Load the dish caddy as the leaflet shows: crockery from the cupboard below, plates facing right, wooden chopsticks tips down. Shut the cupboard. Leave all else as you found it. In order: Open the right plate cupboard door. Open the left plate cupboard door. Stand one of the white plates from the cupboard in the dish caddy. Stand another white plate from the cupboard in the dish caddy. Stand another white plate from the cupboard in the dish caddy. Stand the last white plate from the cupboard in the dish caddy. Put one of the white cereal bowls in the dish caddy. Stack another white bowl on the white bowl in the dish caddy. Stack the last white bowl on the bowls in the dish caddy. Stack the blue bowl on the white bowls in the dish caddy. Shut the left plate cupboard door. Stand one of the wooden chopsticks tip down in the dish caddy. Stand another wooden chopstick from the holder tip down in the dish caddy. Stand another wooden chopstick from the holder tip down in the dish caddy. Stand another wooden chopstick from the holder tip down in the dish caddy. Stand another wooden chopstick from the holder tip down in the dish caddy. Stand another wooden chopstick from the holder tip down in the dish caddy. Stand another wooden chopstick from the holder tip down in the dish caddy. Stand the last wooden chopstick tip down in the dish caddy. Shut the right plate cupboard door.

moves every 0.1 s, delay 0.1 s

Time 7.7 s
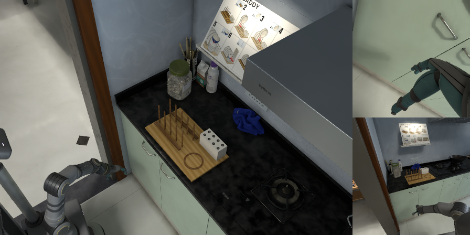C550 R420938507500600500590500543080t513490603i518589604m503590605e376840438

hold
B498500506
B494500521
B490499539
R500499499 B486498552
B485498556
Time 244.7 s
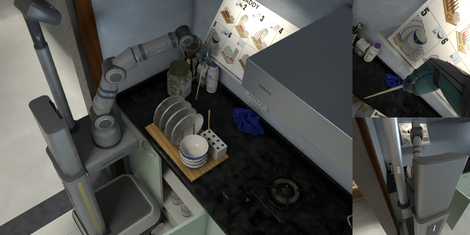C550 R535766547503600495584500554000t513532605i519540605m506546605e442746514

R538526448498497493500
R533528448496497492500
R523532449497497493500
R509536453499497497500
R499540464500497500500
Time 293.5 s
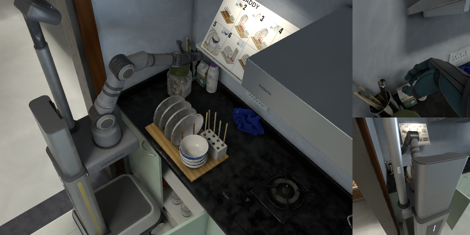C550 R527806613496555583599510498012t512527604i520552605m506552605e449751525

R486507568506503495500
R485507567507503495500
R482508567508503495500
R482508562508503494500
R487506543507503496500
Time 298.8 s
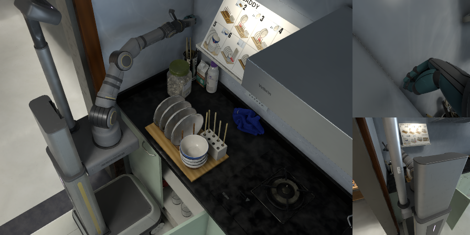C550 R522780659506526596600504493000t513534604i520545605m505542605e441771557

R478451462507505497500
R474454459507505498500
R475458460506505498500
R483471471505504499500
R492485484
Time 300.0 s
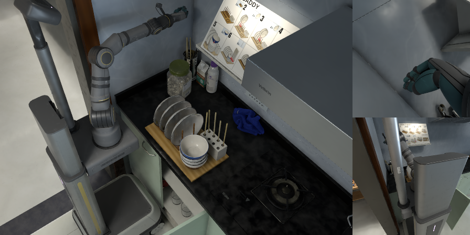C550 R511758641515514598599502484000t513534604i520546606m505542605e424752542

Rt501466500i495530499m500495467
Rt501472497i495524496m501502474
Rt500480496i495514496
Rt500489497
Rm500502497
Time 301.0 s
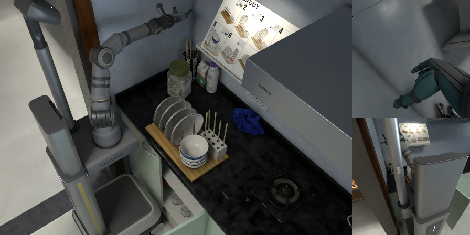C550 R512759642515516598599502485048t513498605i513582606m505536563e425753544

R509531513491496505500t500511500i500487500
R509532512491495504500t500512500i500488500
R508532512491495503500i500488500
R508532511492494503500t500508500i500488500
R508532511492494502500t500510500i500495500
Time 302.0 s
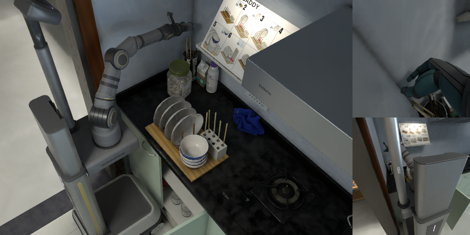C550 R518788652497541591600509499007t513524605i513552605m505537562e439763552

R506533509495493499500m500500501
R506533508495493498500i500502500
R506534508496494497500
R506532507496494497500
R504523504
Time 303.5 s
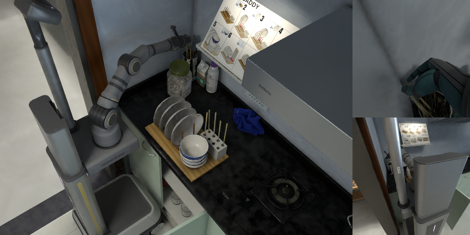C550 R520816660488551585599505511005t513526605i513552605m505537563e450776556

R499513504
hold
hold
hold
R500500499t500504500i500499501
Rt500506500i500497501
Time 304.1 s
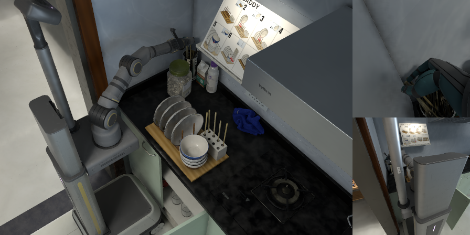C550 R519820662488551585599505511005t513527605i513552605m505537563e451779558

Rt499506499i500496500
Rt500506500i501493500
Rt500505500i501494500
Rt500501499i500497499
R501498499t500504498i500495498m500500498
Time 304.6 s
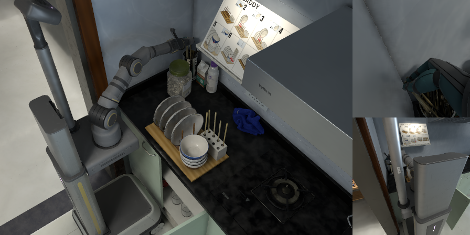C550 R519820662488551585599505511000t513532605i514548607m505537563e451779558

R501494499501501501500i501496498m500500497
R502489499502502501500t501510498i501494498
R502485500t501510498m500500497
R502484500502502500500
R502488499502501500500
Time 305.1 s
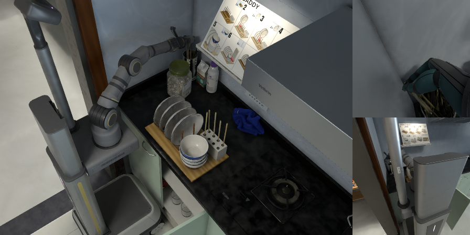C550 R519818662488550586599506510000t512531606i514544606m505537559e450778558

hold
R501497499
hold
hold
hold
R504479499503503501500
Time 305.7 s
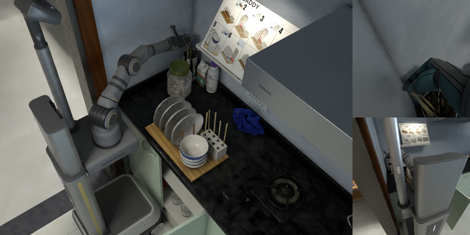C550 R520815662489548587599506509000t512531606i514544606m505537558e450777558

R507458498505505502500
R508440498508507502500
R508437496508508502500
R508436493509508502500
R508437489508508502500
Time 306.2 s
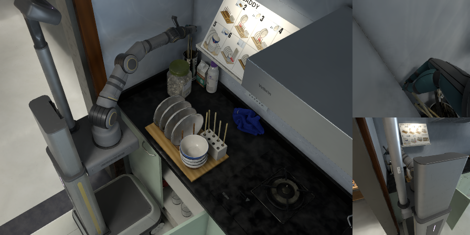C550 R523796661495541591600508502000t512531606i514544606m505537558e446776559

R504439483508507503500
R500443476507507503500
R494447468507506503500
R489450462507506502500
R485452458506506502500e467462474
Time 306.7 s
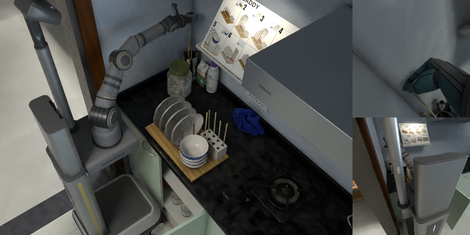C550 R524774654502532595599512494000t512531606i514544606m505537558e441768555

R485456459506506503500e468467474
R489470470e478479482
R495484484
hold
hold
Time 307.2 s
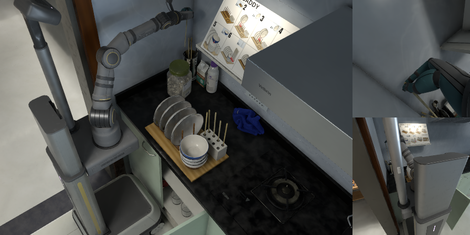C550 R518757640508525597598516488000t512531606i514544606m505537558e431755546

R501500499
hold
hold
R503483484500497498500
R505467467500494497500
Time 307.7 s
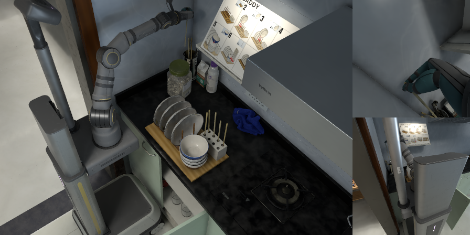C550 R519757640508525597598515488000t512531606i514544606m505537558e431755546

R505458449500492497500
R503462440500490498500
R500471435499489500500
R499478432499488500500
R498484430499488501500
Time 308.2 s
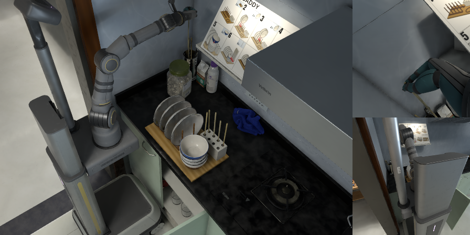C550 R520743618497525597599513500000t512531606i514544606m505537558e432747530

R498488430500489500500
R500492429500491500500
R503495429500493500500
R506499429501495499500
R509504430501496499500
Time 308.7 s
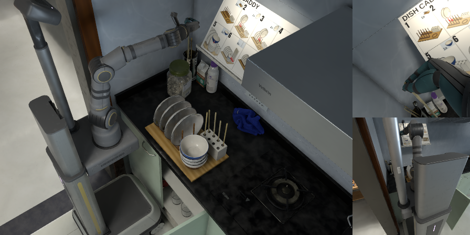C550 R519739589484525596598512513000t512531606i514545606m505537558e430743512

R512509431501499499500
R515514432500501500500
R516517433500503500500
R516520434500505500500
R515522434500507501500
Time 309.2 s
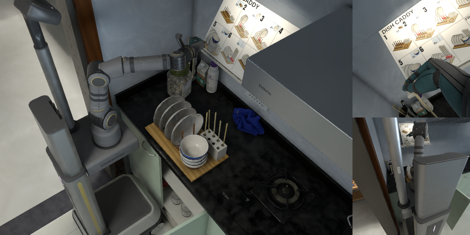C550 R523743563484524596598511514000t512531606i514545606m505537558e428742505

R514523434499508501500
R511524434498509501500
R509525435498510501500
R507527435499511501500
R507529436499513501500
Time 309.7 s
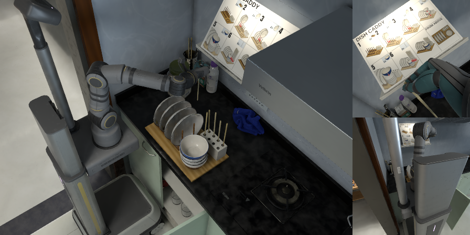C550 R529753535495525597599512502000t512531606i514545606m505537558e429742504

R509533440499515500500
R513537446499518499500
R521544460500520498500e514502512
R528550475500522498500e518503517
R530555493500521499500e519504520
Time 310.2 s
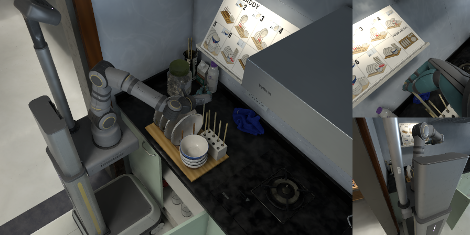C550 R536769509520525595597511477000t512531606i514545606m505537558e432743506

R527557504500519501500e519505520
R518555507501513501500
R509548506
R503533502500503500500
hold
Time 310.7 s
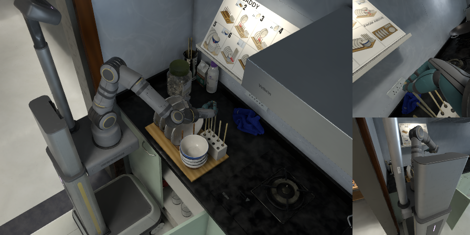C550 R545791509539524589590511458000t512531606i514545606m505537558e441745514

hold
hold
hold
hold
hold
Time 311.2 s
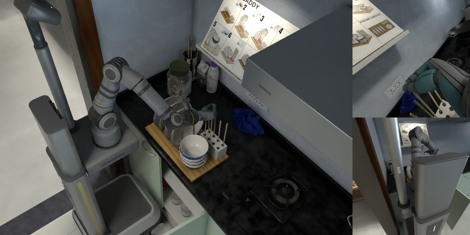C550 R545793509539524589590511457000t512531606i514545606m505537558e443746516

R501500501
R501500502
hold
hold
hold
R498502500
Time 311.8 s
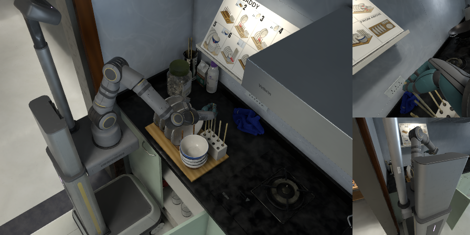C550 R545793510539524589590511457000t512531606i514545606m505537558e443746516

R496503499
R496505499
R498507499
R500510500
R500513500
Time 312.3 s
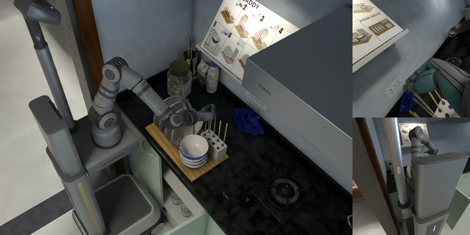C550 R543795510539524589590511457000t512531606i514545606m505537558e443746515

R500510500
hold
hold
hold
R502514501
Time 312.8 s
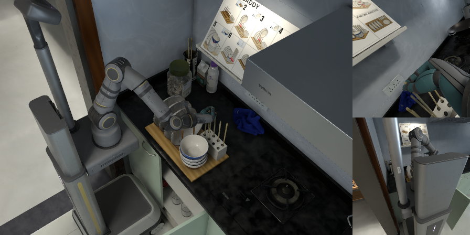C550 R543798510539524589590511457000t512531606i514545606m505537558e445747517

R503528501
R504540501
R503542501
R502536501
R501528500t502508498i501497499m500500499
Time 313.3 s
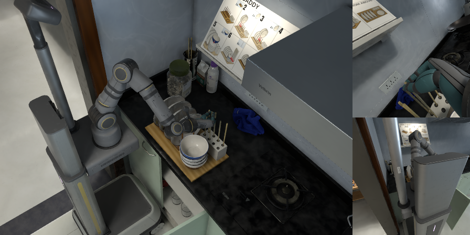C550 R544807510539524589590511458000t512531606i514545606m505537558e453752520

R501517500t501503500i500499500m500500499
Rt500499500i500501500m500500501
Rm500500501
Rt500498499i500502500
Rt500498499i499504500
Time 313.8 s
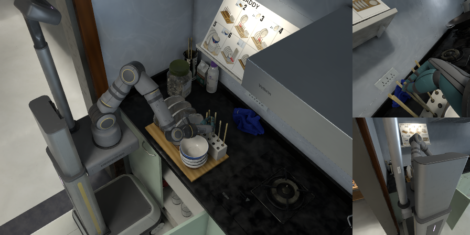C550 R544816510539524589590511457000t512529606i514545606m505537558e459755521

Rt500496499i499509500
Rt500495499i498513499m500500502
Rt500498499i499508499m500500503
Rt501500500i500503500m500500502
R500497500t500502500i500499500m500500502
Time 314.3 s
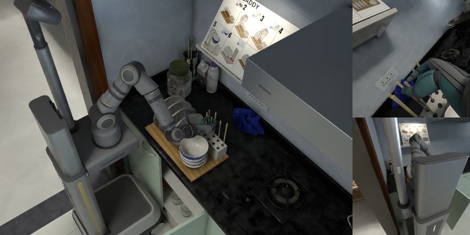C550 R544817510539524589590511457008t512524605i513554605m505537560e459755521

R499485499i500498500e491494500
R498473501500498500500e483489498
R501468518501494499500t500501500
R505471539501490498500
R508480557501487499500
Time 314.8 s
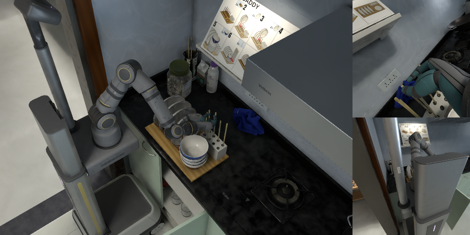C550 R544810511537524590591511459006t512526605i513553606m505537562e454753521

R508488565500486500500
R507496568500486501500
R505502569500487502500
R504506569500487502500
R503508569499488502500e504510521
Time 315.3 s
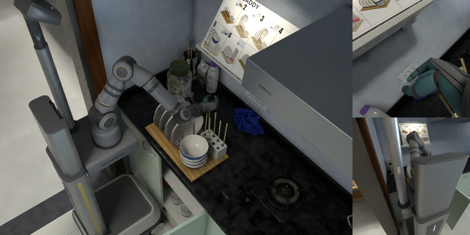C550 R546805537520523595597511477005t512527605i513553606m505537562e451752524

R503508569500488502500
R502509569500488502500
R501509568500488501500
R500509568500488501500
R499508568500488501500
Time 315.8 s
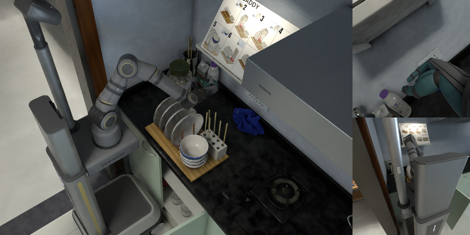C550 R546808564503524597599514493005t512527605i513553606m505537562e453756533

R497507569500489501500
R495506569500489501500
R494506569500490501500e504519522
R493504568499490501500e504520522
R491502569499491500500e502521522
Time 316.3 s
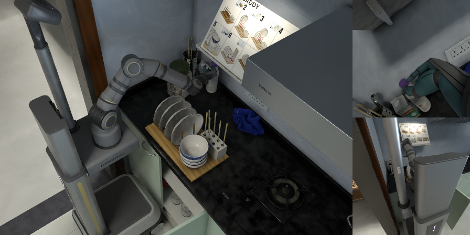C550 R544812595485524596598515512005t512527605i513553605m505537562e456763541

R489499568498491499500
R487497568498492498500
R485494567498494497500
R483492566498495496500
R482493566497496495500
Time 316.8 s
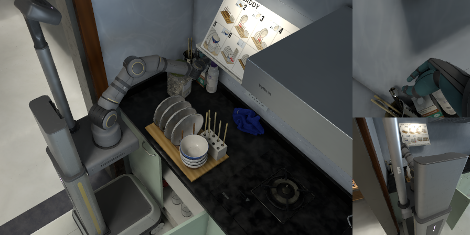C550 R539812624472527592596515524005t512527605i513553605m505537562e457772549

R481496565497497495500
R480504564497499495500
R481511559498501496500
R486511541499501497500
R493506521
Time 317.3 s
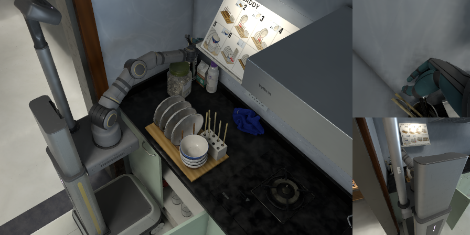C550 R531812652470533590596510528005t512527605i513553605m505537562e456783557

hold
hold
R501500499
hold
hold
R498509505
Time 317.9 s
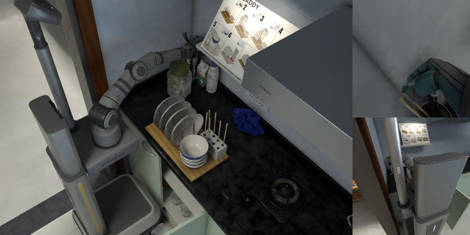C550 R529814657472534590596508527005t512527605i513553605m505537562e457787558

R496518511
R494522516
R495518515501500499500
R496512512
R497508508
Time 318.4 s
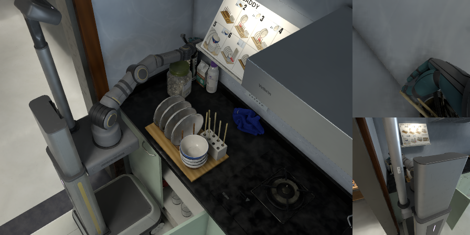C550 R527821662472534590596508527005t512527605i513553605m505537562e458793560

R498505505
hold
hold
Rt500503500i500497500
Rt500506500i500495500
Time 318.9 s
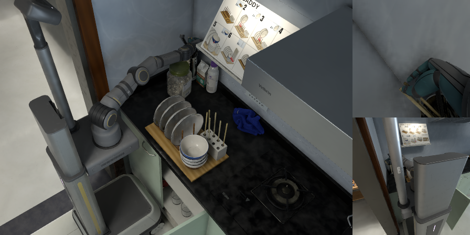C550 R526822664472533590596507527005t513527605i513552606m505537562e458796560

Ri501494500
Rt500506500i501494500
Rt500506500i501494500
Rt500502499i500497499
R500498499t500504498i500495498m500500498
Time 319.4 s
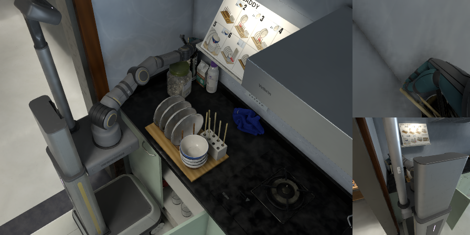C550 R526822664472533590596507527000t513533605i514547606m505537562e458796560

R500494499501501500500m500500497
R499489499502501500500t500508498i500497499
R499484500t500505499i500499499m500500498e493492502
R499484500502501499500e493493502
R499487500502501499500t501504500i500499500m500500501
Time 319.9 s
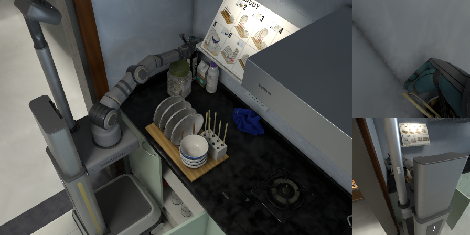C550 R526819664473532591596507527000t512534605i514541605m505537559e457794560

Ri500499500m500500502
Rt501505499
Rt501506498i500497499
Rm500500501
hold
Ri501496499
Rt501505499i501495499m500500499
R501499498
Ri501496499
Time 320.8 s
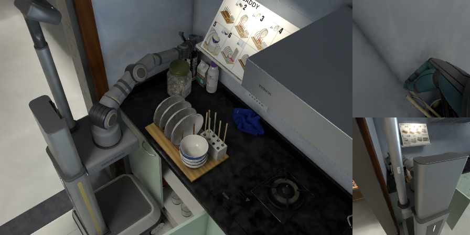C550 R526817664474531591596506526000t512535605i514543606m505537561e456793561

Rt501504498
Ri500496499
Ri500497499
Rt501505498i501496498
Ri501495498m500500499
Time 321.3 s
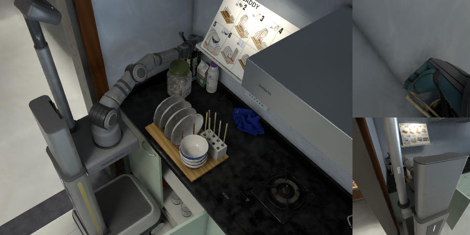C550 R526816664474531591596506526000t512535605i514543606m505537560e456793561

Rt501504499i500497499
Rt501499499i500504500m500500501
Rt501493499i499511501m500500502
Rt501492499i499511500m500500503
Rt500493500i498509500
Ri499505500
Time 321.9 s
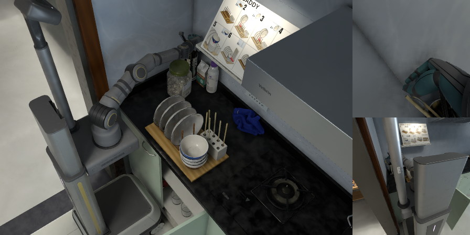C550 R526816664474531591596506526001t513529604i514548606m505537561e456793561

Rt500499500
hold
R500503498499501504500
R500508496498502510500
R500513495497502514500t500500501
R499514495496502515500
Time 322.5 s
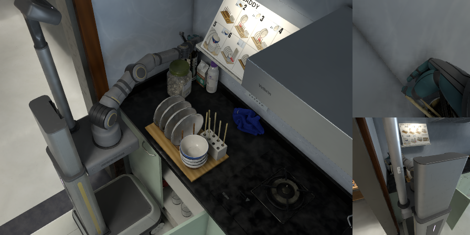C550 R526817664473530591596510525006t513526604i513553606m505537563e456792561

R499512498497501512500
R498509502t500501500
R498505504
R499502503500500501500
hold
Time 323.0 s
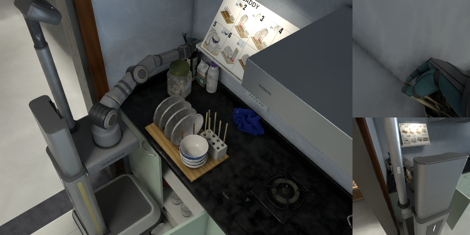C550 R525822664470529591594525523006t513526605i513553606m505537563e457795561

hold
hold
hold
hold
hold
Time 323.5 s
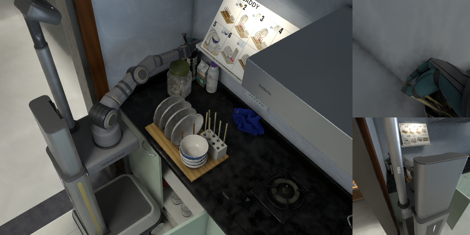C550 R525823664470529591594525523006t513526605i513553606m505537563e457796561

R502499497t500501500
R503498496
R504498496
R504499498
R503500500
R503500501t500499500
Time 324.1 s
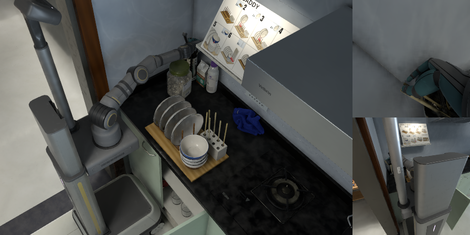C550 R526822663470529591594525523005t513527605i513553606m505537563e458796560

R501500502
R500501502
hold
R499500501t500498500i499502500
R498499500t500497500
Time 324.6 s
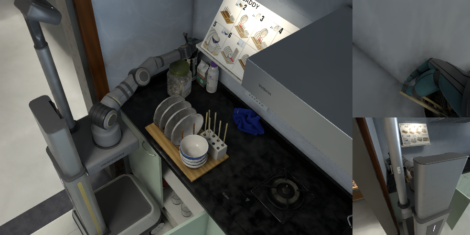C550 R526823664470530591594525523005t513527605i513553606m505537563e459799560

Rt500496500i500502500
R497499499t500495500i500503500
R497499499
R497499499t500494500i500504500
R497499499
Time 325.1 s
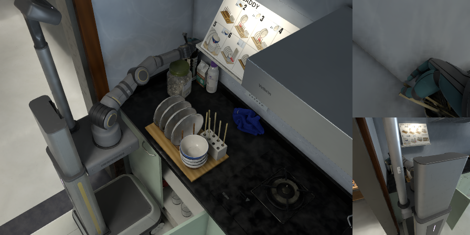C550 R525822664470529591594525523011t513522604i513556606m505537563e458797560

Rt500496500
Rt500502500i500497500
Rt500504500i500496499m500500499
Rt500505500i500496499m500500497
R501500500t500504499i500497499
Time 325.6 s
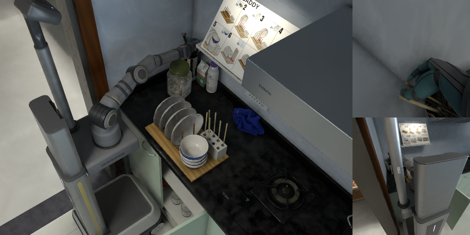C550 R525822664470529591594525523013t513520604i513556606m505537562e457795561

R502500500m500500497
Rt500503501i500499501m500500502
Rt500502501
Rt500498500i500502500
Rt500504499i500495499m500500499
